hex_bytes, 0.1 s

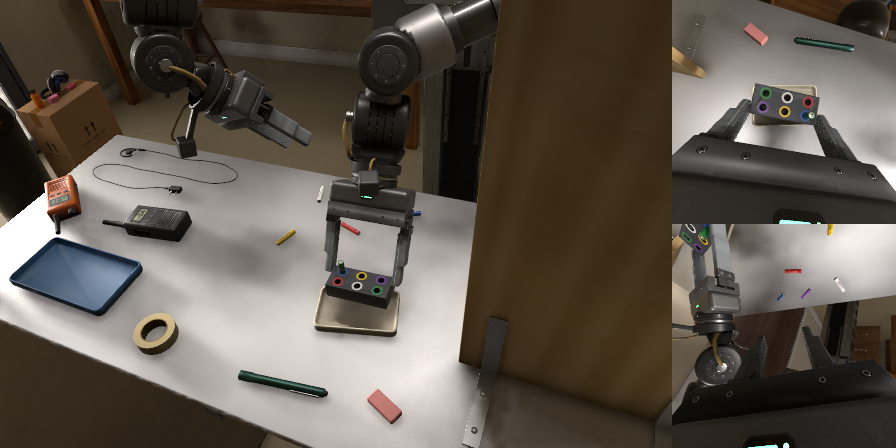R -109 412 632, 68 72 14, -61 45 65, 50. L -17 535 471, -19 83 -52, -93 2 38, 89. Camera 608, -7 68 73, 99 11 0

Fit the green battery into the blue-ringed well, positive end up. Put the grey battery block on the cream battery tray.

8007FF8008008008008BC80381183680C7FE7F2543
